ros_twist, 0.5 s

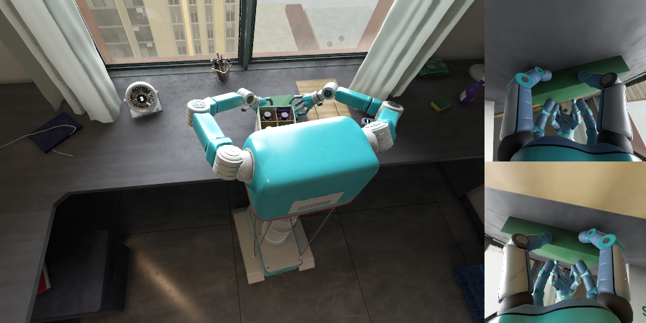R 493 -182 796, 26 61 -75, -74 63 25, 56, tips 0 -35 123, 35 0 123, 0 35 123, -35 0 123. L 510 -34 795, 13 -66 -74, 86 45 -25, 56, tips 0 35 123, 36 0 124, 0 -35 123, -35 0 123. Base. Camera -400 372 1930, 48 -15 -87, -23 -97 4

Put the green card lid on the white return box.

right_twist: {linear: {x: 0.001, y: 0.011, z: 0.000}, angular: {x: -0.01, y: 0.00, z: 0.00}}
right_gripper: {position: 0.057}
right_thumb: {thumb_x: 0.000, thumb_y: 0.000, thumb_z: 0.000}
right_index: {index_x: 0.000, index_y: 0.000, index_z: 0.000}
right_middle: {middle_x: 0.000, middle_y: 0.000, middle_z: 0.000}
right_ring: {ring_x: 0.000, ring_y: 0.000, ring_z: 0.000}
left_twist: {linear: {x: -0.002, y: -0.011, z: -0.001}, angular: {x: 0.00, y: 0.00, z: 0.00}}
left_gripper: {position: 0.056}
left_thumb: {thumb_x: 0.000, thumb_y: 0.000, thumb_z: 0.000}
left_index: {index_x: 0.000, index_y: 0.000, index_z: 0.000}
left_middle: {middle_x: 0.000, middle_y: 0.000, middle_z: 0.000}
left_ring: {ring_x: 0.000, ring_y: 0.000, ring_z: 0.000}
cmd_vel: {linear: {x: 0.000, y: 0.000}, angular: {z: 0.000}}
